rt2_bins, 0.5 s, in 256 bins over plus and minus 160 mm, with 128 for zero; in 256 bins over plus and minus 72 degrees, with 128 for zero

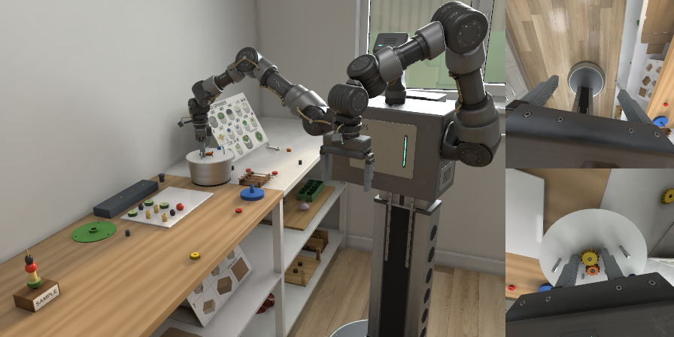R 127 -820 127, 0 0 -100, -71 -70 0, 42. L 454 55 300, 0 0 -100, 0 -100 0, 110. Base. Camera 1425 588 743, -71 -62 -34, -64 76 -4

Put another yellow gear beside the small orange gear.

0 141 137 173 128 128 114 150 128 128 128 128 128 128 0 128 128 128
